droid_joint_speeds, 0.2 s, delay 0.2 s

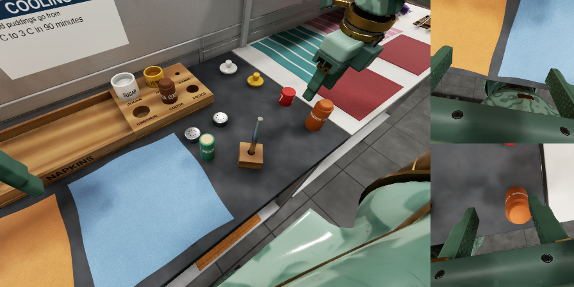R joints 104 102 -70 134 142 -121 74, 352 -418 114, 10 1 -100, 1 -100 -1, 59. L joints 138 41 -94 126 155 -109 120, 388 138 181, 0 0 -100, 0 -100 0, 110. Torso joints 184. Base. Head -34 54. Camera 198 -41 385, 48 -33 -81, -57 -82 0

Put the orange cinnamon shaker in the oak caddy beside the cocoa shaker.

[0.01, 0.12, -0.49, 0.09, -0.60, 0.51, -0.31, 0.46, 0.05, 0.00, 0.01, 0.01, 0.05, -0.01, 0.01, 0.00, -0.011, 0.000, 0.000, 0.00, 0.00, 0.00]
